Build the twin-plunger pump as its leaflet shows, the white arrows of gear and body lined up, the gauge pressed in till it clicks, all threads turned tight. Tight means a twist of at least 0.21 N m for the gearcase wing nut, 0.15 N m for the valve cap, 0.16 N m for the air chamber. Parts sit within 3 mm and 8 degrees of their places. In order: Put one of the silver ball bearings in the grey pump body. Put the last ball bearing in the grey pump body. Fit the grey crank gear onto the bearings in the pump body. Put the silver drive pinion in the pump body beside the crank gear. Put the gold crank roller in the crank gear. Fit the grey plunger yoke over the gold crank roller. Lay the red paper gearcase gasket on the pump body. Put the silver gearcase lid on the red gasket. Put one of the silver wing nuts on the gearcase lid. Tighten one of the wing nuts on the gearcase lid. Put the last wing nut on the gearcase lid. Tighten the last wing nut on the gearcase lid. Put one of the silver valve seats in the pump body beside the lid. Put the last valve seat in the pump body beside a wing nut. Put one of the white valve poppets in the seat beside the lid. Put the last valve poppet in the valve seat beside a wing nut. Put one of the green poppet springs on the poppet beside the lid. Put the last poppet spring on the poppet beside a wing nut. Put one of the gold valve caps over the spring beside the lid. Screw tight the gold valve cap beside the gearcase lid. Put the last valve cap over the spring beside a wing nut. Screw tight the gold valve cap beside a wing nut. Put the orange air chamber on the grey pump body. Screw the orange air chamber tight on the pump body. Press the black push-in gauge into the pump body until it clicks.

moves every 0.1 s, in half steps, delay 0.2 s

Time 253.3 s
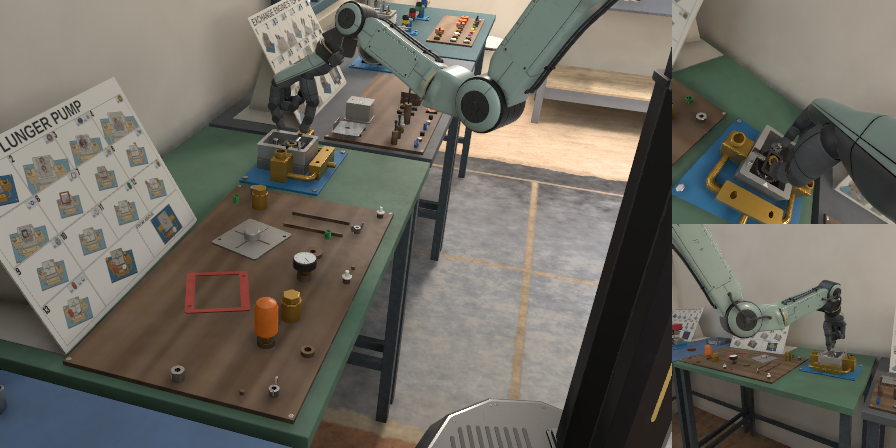C529 R483638612500600497404501528019t519529649i520583650m508552589r487548579e574599552

Rt500463498i500532498
Rt500473496i501523496
hold
Ri500506498
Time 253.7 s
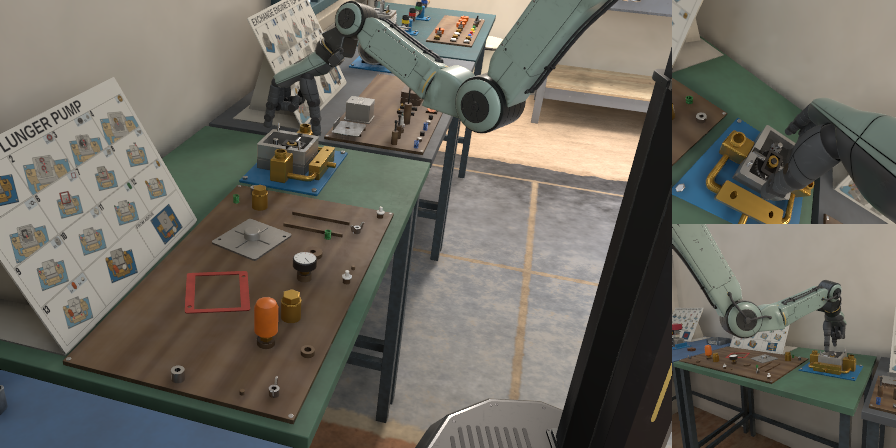C529 R483638612500600497404501528075t520492649i520619650m508552589r487548579e574599552

hold
Rt500499500
R500496500t500507502i500498501
R500486500t500511502i500495501
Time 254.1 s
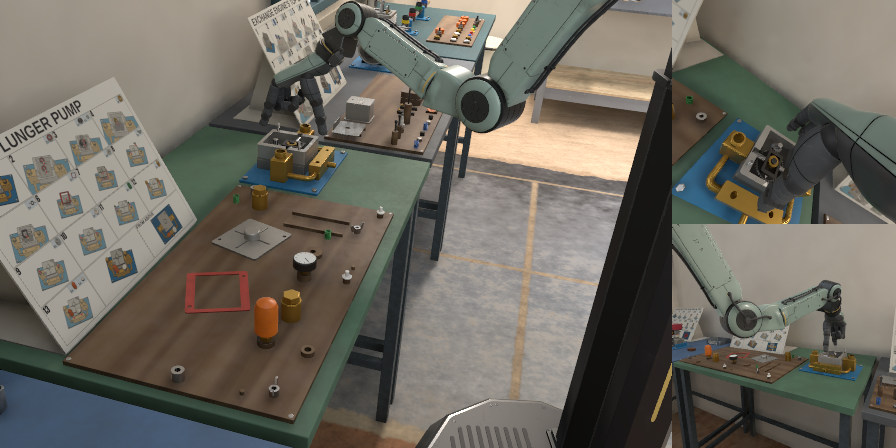C529 R483638612500600497404501528081t519487647i520623649m508552589r487548579e574599552

R499474498t500514501i500492501
R498466488t500511500i500490500
R495468474t500509500i500490500
R491482452500504500500t500509500i500490500
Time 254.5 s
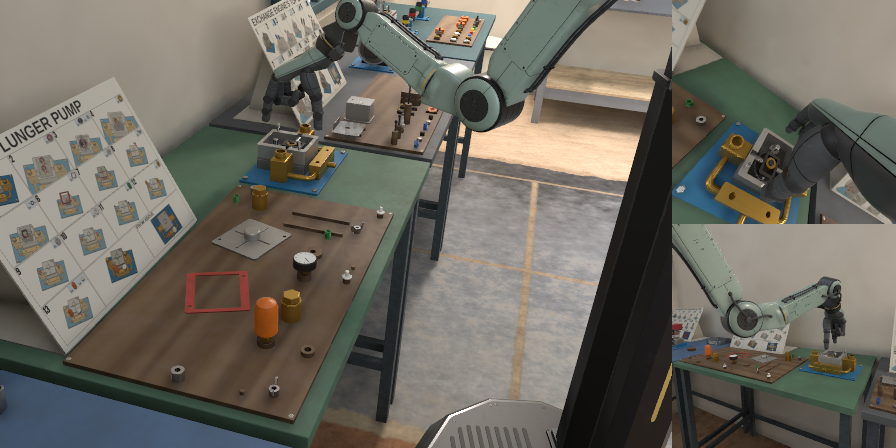C529 R483633611499600497404500529063t519501649i520614650m508552589r487548579e573599552

R486496435500510500500t500508497i499490498
R482506419500516500500t500510491i500489492
R481512409500522500500t501509486i501490486
R479516405500526500500t501508485i502491483
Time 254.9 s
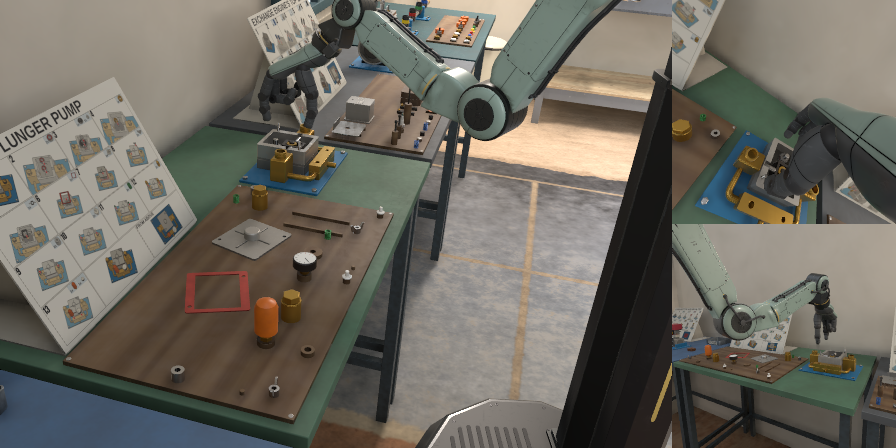C529 R480631598499600497406500535044t520513646i519599648m508552589r487548579e575602545

R479518405502528499500t502506488i502492488
R479520405502530499500t502507493i502491494
R480520403500532500500t501509497i501490499
R480520403500534500500t500510499i501489500
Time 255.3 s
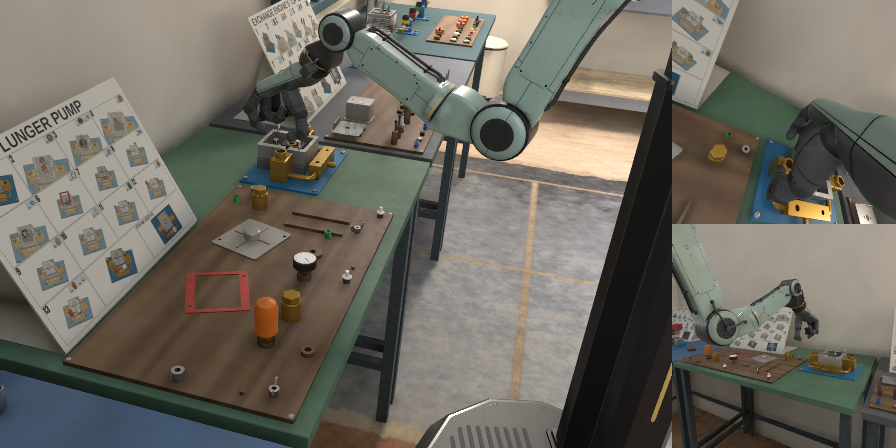C529 R476634580499600498415500552030t522522631i522589631m508552589r487548579e578605535

R479520403499534498500i501495500
R479520405499536498500t500505500i500495500
R477518406500536500500t500505500i500497500
R479518403500536500500t500497499i500497499
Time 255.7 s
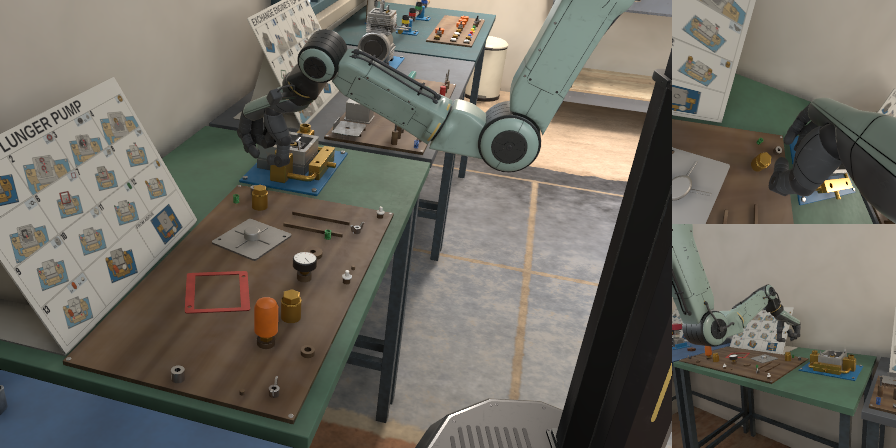C529 R471639556499600499434500575013t522533629i523578631m508552589r487548579e577605525

R479518403499534498500t501502498i501493497m500500497r500500498
R479518405499534498500t501500500i500499500m499500500r500500501
R479520405499532498500t500503501i500501501r500500501
R479520405499530498500t500500501i500502501m500500502r500500501
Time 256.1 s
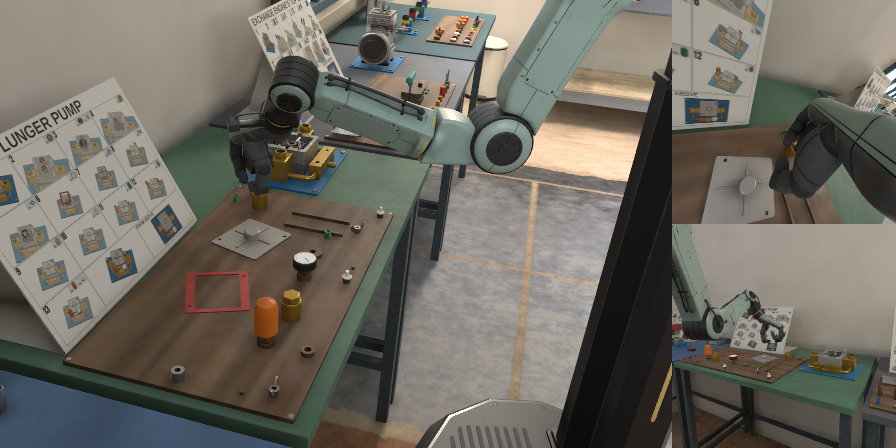C529 R466643535499600500457500590008t523535628i524572629m508552588r487548579e568602517

R479518405499528498500t500502500i500502500
R481518409499524498500
R481520415500520500500t500502500
R483522427500514500500
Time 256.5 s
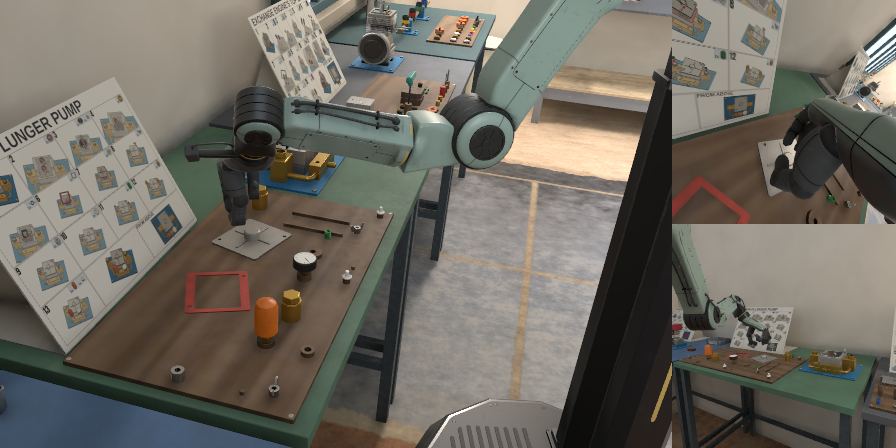C529 R462648514500600500477499597008t523536629i524575630m508552590r487548580e556596507

R488522438497510499500
R491524452
R491524465
R495522481
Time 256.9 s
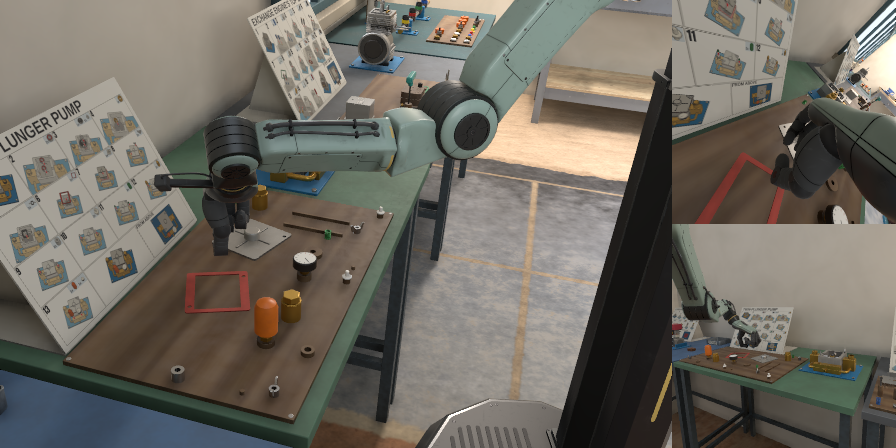C529 R459652501500600500485500599008t523537629i524576630m508552590r487548580e550590501

R499520492
hold
hold
R501502502
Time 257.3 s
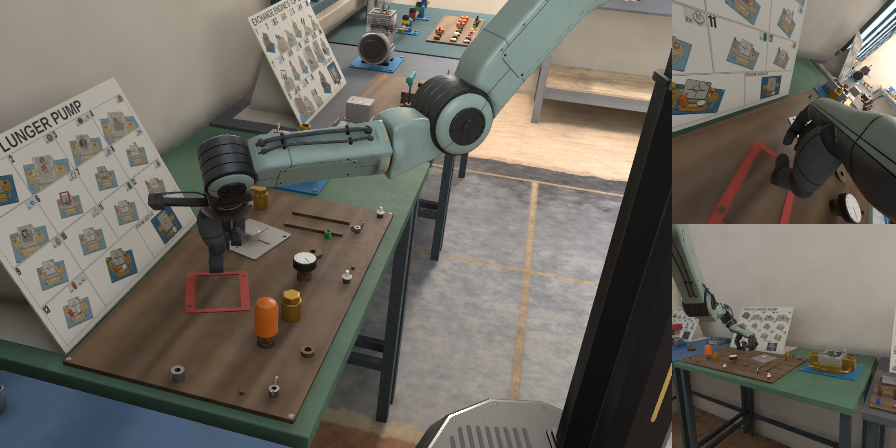C529 R458657497500600500485500599008t523537629i524576630m508552590r487548580e547587498

R501510502
R499518503
R498520501
R500520500
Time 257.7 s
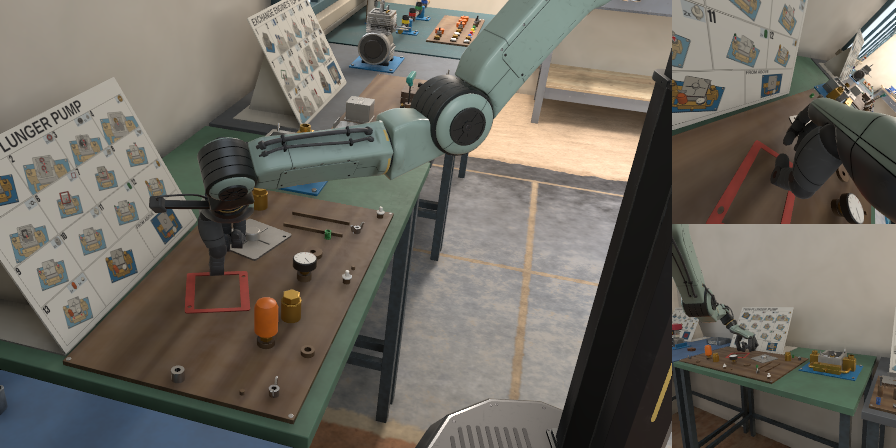C529 R458659498500600500485500599008t523537629i524576630m508552590r487548580e547587498

R500518500
R502514499
hold
R500502500
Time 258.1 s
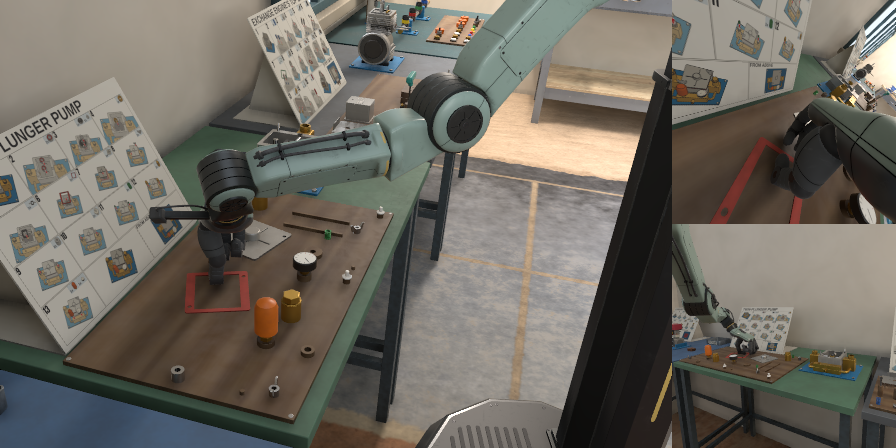C529 R458663498500600500485500599008t523537629i524576630m508552590r487548580e546586497

hold
Ri499500501
Ri500499501
Rt500504500i500496501
hold
Ri501495501
Rt500503500i501495500
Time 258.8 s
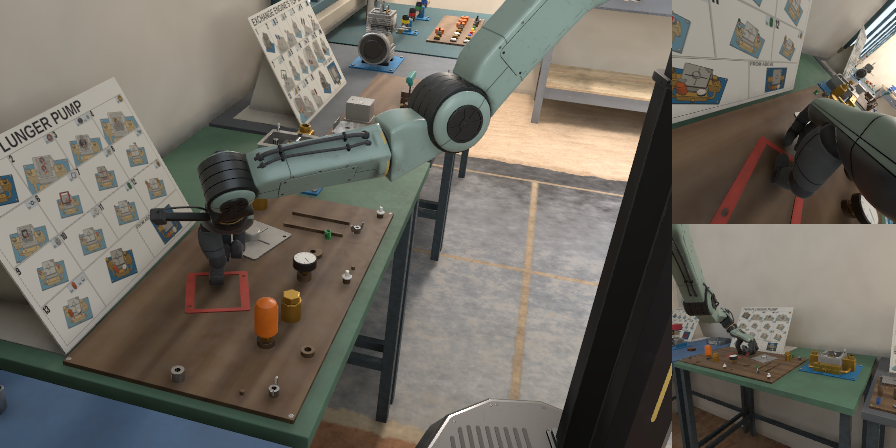C529 R458663498500600500485500599003t523540629i524572630m508552590r487548580e546586498

Ri501495500
Rt499503500i500495500
Rt500504500i500496501
Rt500504500i500496501
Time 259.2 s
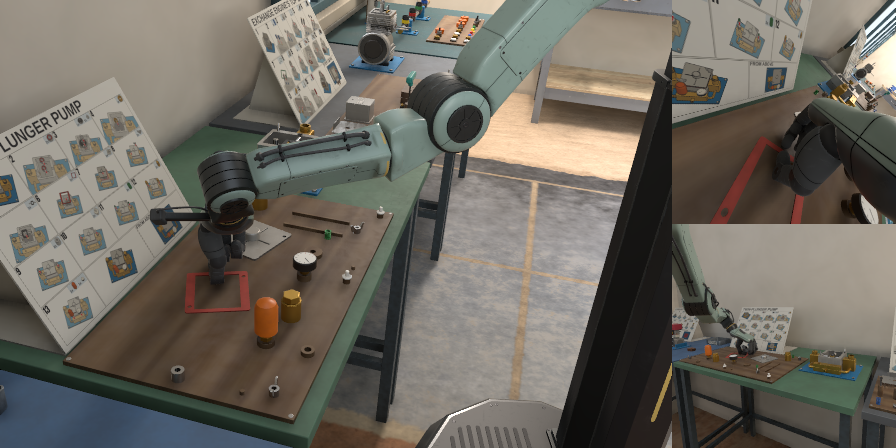C529 R458663498500600500485500599000t522543629i525567630m508552590r487548580e546586498

Rt500501499i500499500
Rt501503497i501498498m500500498r500500498
Ri501497497m500499496r500500496
Rt501505498i501496498
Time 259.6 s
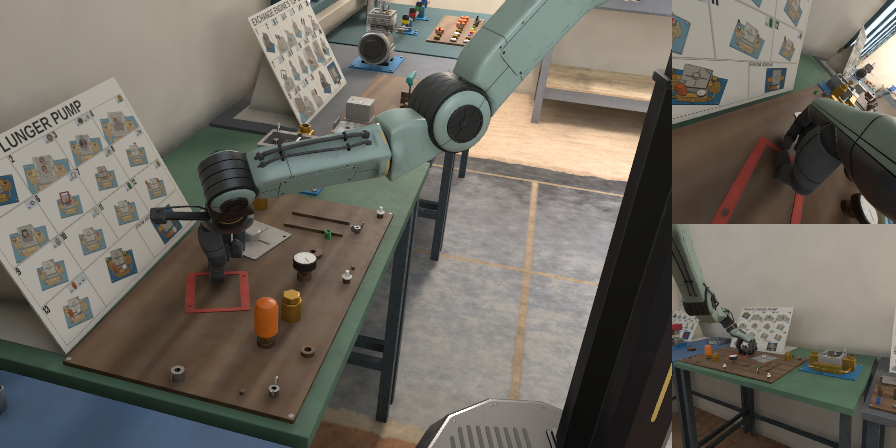C529 R458663498500600500485500599000t522543629i525565631m508552589r487548579e546586498

Ri500496499m500500496r500500496
Rm500500496r500500497
Rm500500496r500500497
Rm500500496r500501497
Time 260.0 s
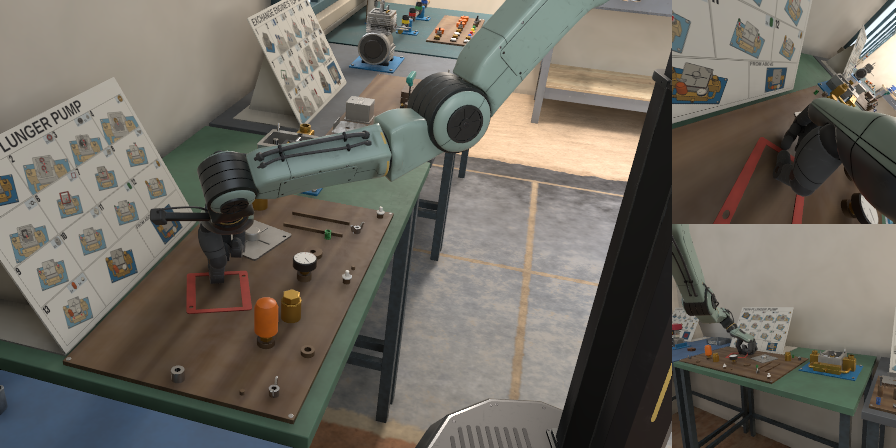C529 R458663498500600500485500599000t522543629i525565631m508552584r487549574e546586497

R500500500
R500496500m500501497r500501497
R500488500
R500482500
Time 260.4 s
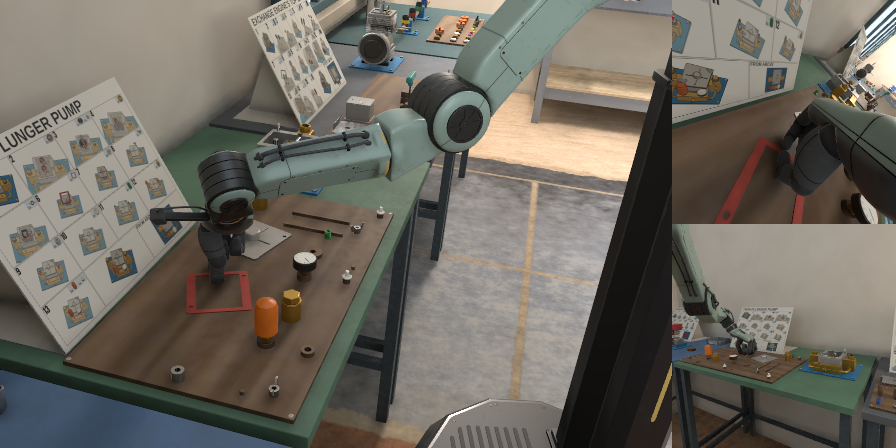C529 R458663498500600500485500599000t522543629i525565631m508552580r487549571e546586497

R502482499
R500484500
R500484500
hold
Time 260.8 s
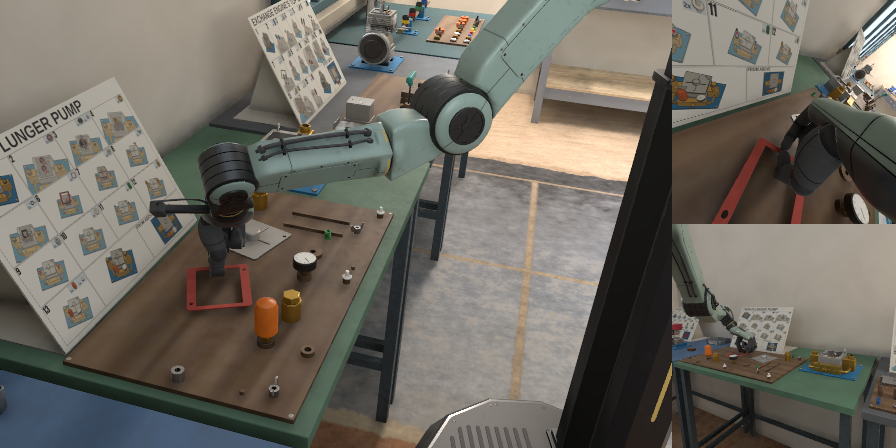C529 R458659498500600500485500599000t522543630i525565631m508553579r487550570e547587498

hold
hold
R500488504
R500476513
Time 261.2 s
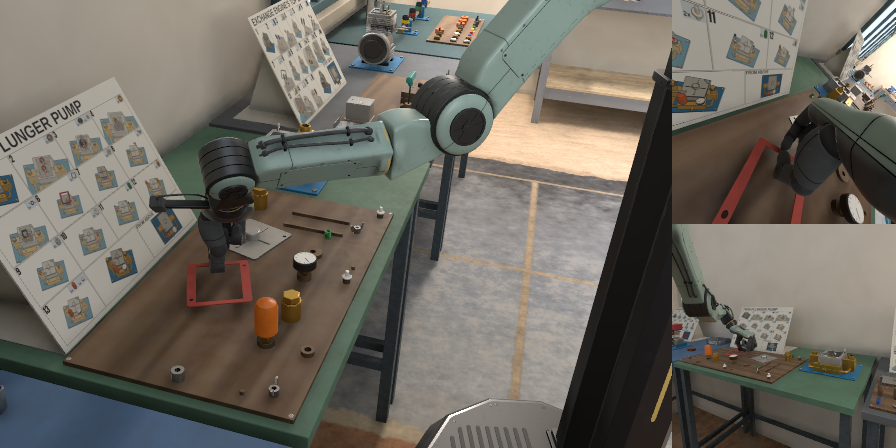C529 R458658498500600500485500599000t522543630i525565631m508553579r487550570e547588498

R502474529
R505476543
R506480555500496500500
R504480567500490500500
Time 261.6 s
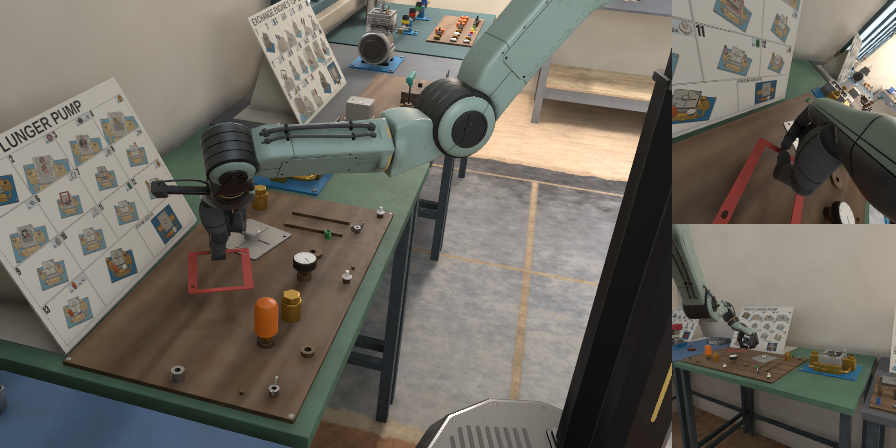C529 R459653503500600500485500599000t522543630i525565631m508553579r487550570e549590501

R506484579500484500500
R508484589500480500500
R508484600501476502500
R509482608501470502500
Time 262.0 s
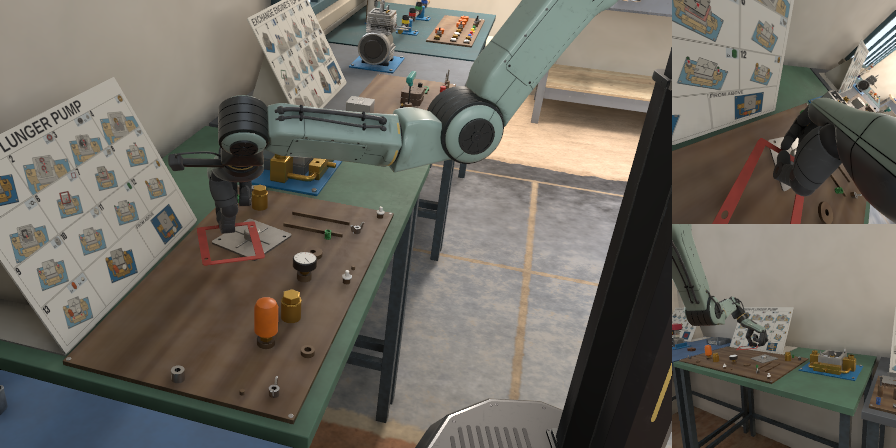C529 R460649520500600499474501596000t522543630i525565631m508553579r487550570e556596510

R511482614500464500500
R510482618500460500500
R509482621501458502500
R509482621501458502500
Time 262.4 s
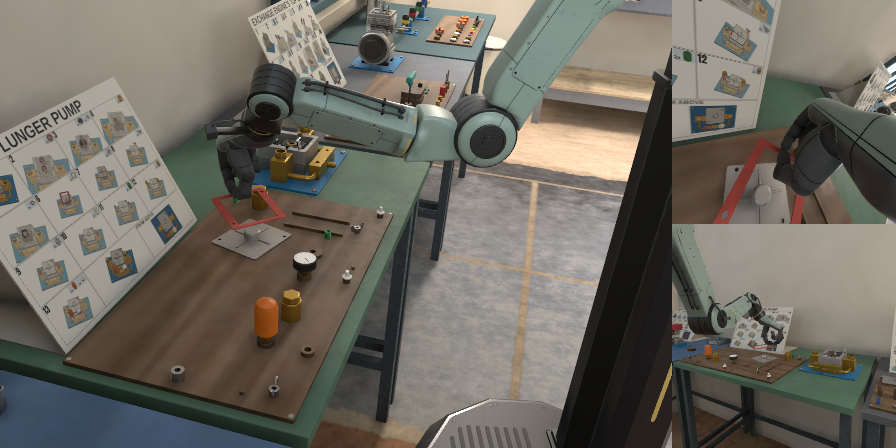C529 R462645545501600498449502586000t522543630i525565631m508553579r487550570e566601521

R511482620501456502500
R508480619501456502500
R508482619500458500500
R508482619500462500500
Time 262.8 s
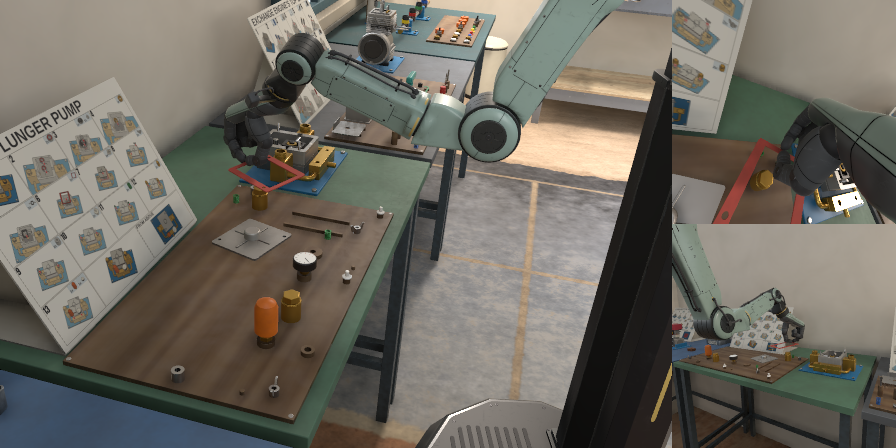C529 R464640571500600498424501565000t522543630i525565631m508553579r487550570e570602532

R509482614501466502500
R510482605501470502500
R509486593500476500500
R506490585500480500500
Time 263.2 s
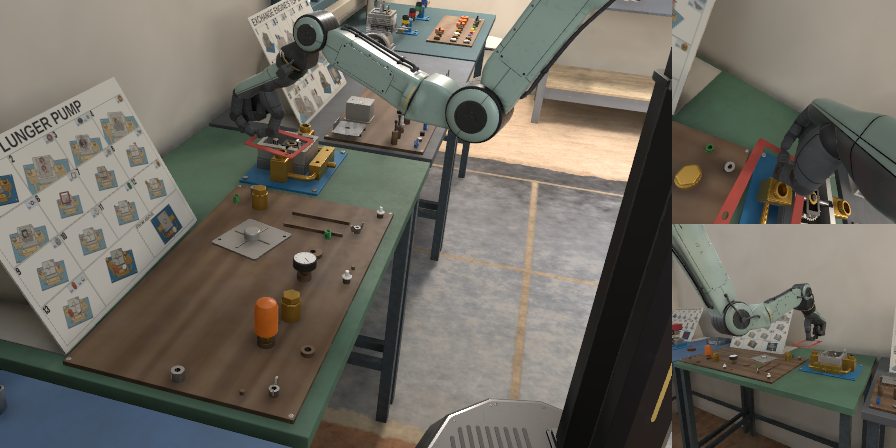C529 R466637596501600498409502542000t522543630i525565631m508553579r487550570e567598545

R505496575500486500500
R505500564500492500500
R506510549
R503518535503498501500
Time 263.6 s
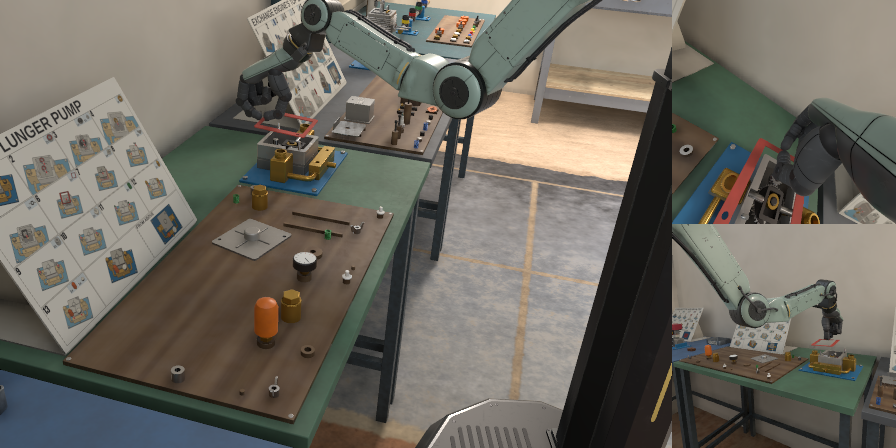C529 R468636613501600497405502531000t522543630i525565631m508553579r487550570e563593556

R503522518
R500520504
R500512500
hold
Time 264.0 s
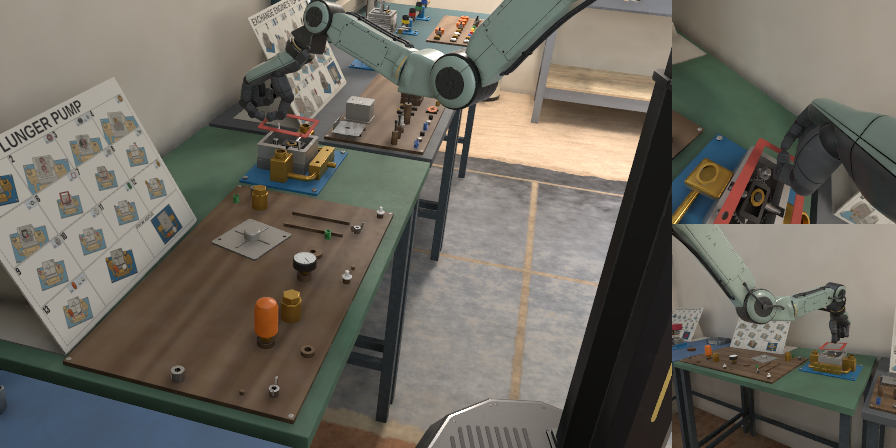C529 R468639618501600498405502530000t522543630i525565631m508553579r487550570e562591559

hold
R500500500497502499500
R500504500492504495500
R498506501488504492500
R498504501492502495500
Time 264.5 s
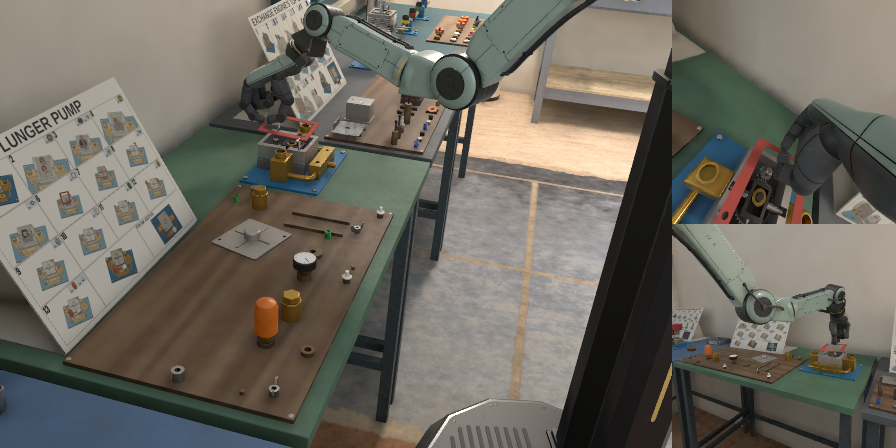C529 R468641618502600497405503531000t522543630i525565631m508553579r487550570e561591560

hold
hold
hold
R500500500499500498500
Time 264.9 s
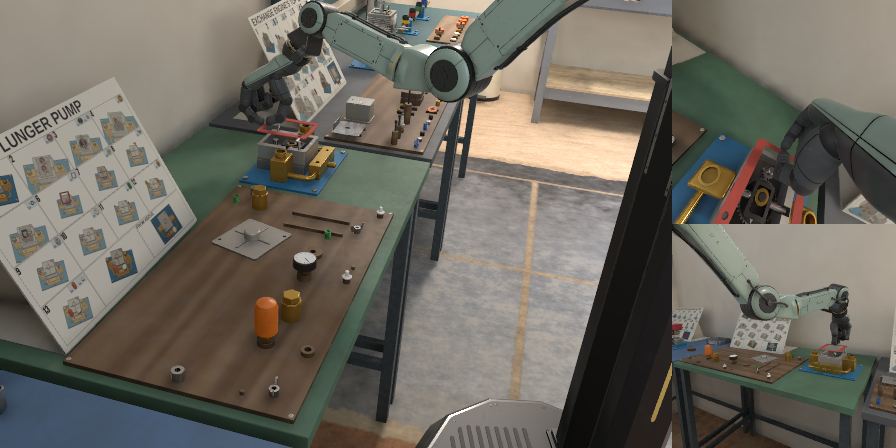C529 R468641618505600492406507532000t522543630i525565631m508553579r487550570e560589561

R500504500
R500506500
R502508499
R502508499
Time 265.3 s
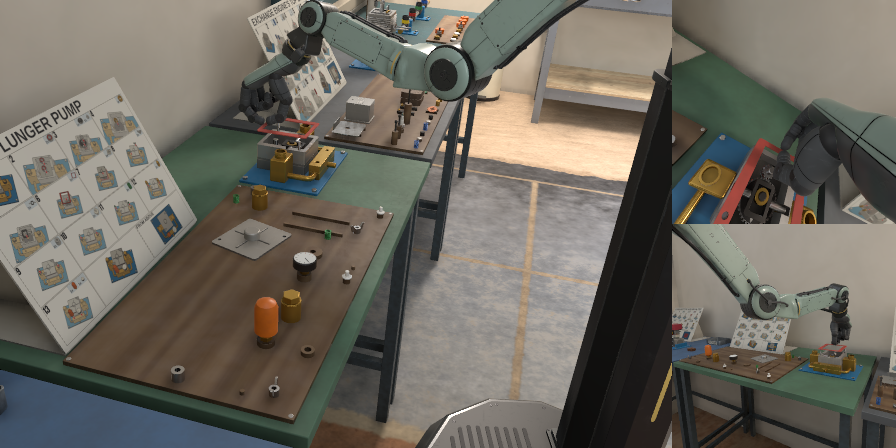C529 R468642618506599491406508532000t522543630i525565631m508553579r487550570e560589562

R500506500
R500506500
R500504500
R500506500
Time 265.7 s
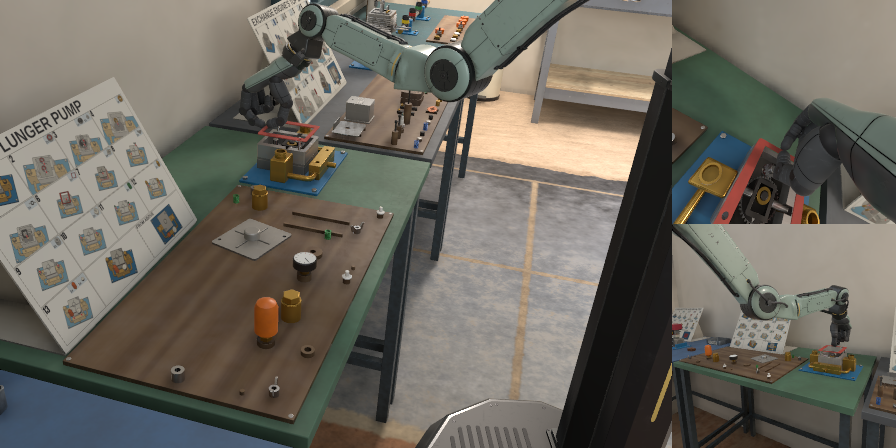C529 R468643618506599491406508532000t522543630i525565631m508553579r487550570e560589562

R500506500
R499506498
R499506498
R500506500
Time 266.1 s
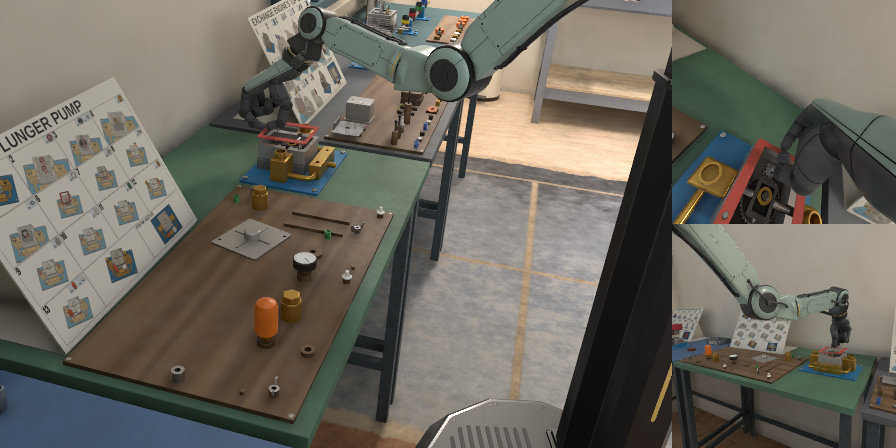C529 R468645618506599491406508532000t522543630i525565631m508553579r487550570e560589561

hold
hold
hold
R500502500
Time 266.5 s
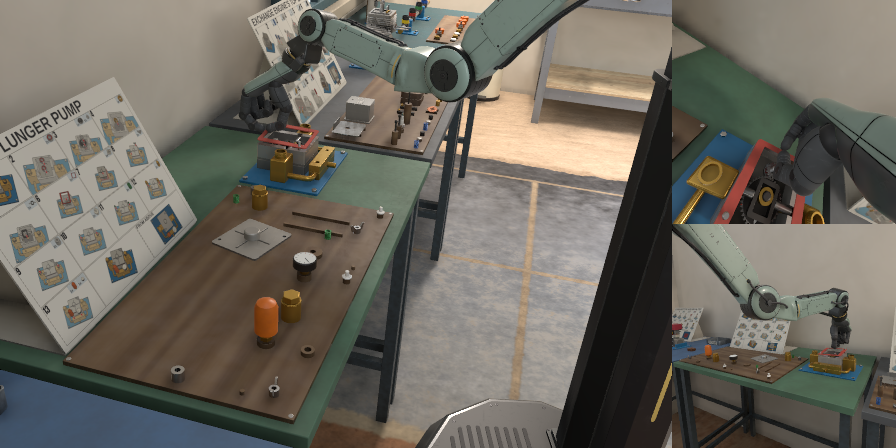C529 R468646618506599491406508532000t522543630i525565631m508553579r487550570e560589561

R500506500
R499510498
R499512498
R500508500
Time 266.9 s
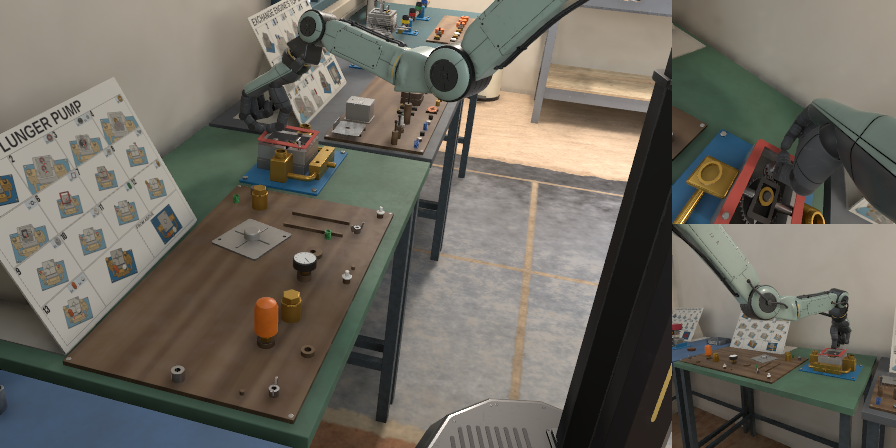C529 R468647618506599491406508532000t522543630i525565631m508553579r487550570e560589561

R502504499
hold
hold
hold
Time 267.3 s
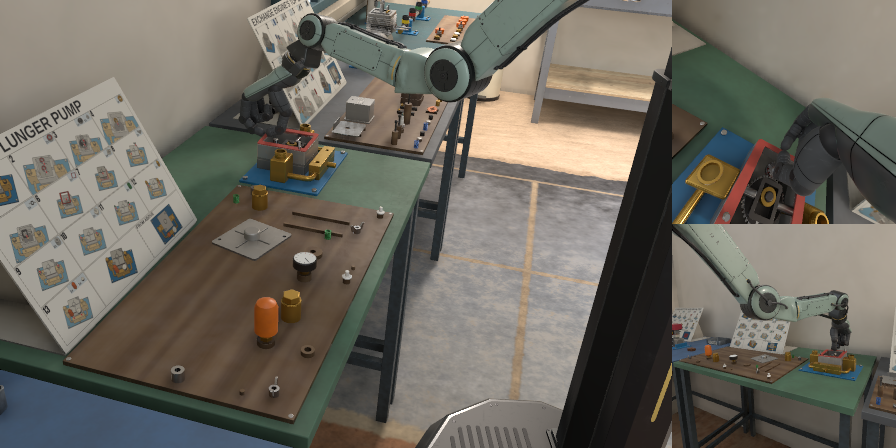C529 R468648618506599491406508532000t522544630i525565631m508553579r487550570e560589561

Rt500502499i500498499r500501500
Rt499500500i500499500r500501500
Rt500499500i500501500r500499500
Rr500499500
Rt501498500i500502500
Rt500497500i499505500m500500502r500500503
